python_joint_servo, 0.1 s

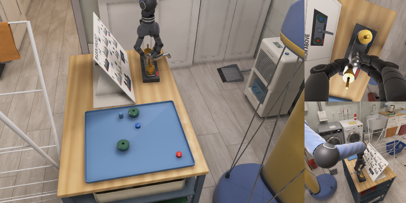R joints 91 82 -119 113 -65 -10 -65, 515 -603 98, 0 0 -100, -100 -6 0, 33, tips 0 -29 177, 15 26 178, -15 27 178. Torso joints 917. Camera 881 475 837, -24 -68 -69, -94 34 0
arm.servo_j([1.595, 1.430, -2.073, 1.964, -1.129, -0.181, -1.132])
arm.gripper.move(0.033)
arm.move_thumb(0.000, -0.029, 0.177)
arm.move_index(0.015, 0.026, 0.178)
arm.move_middle(-0.015, 0.027, 0.178)
torso.move(0.917)

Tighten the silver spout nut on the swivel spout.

arm.servo_j([1.616, 1.428, -2.095, 1.966, -1.126, -0.181, -1.452])
arm.move_middle(-0.015, 0.026, 0.178)
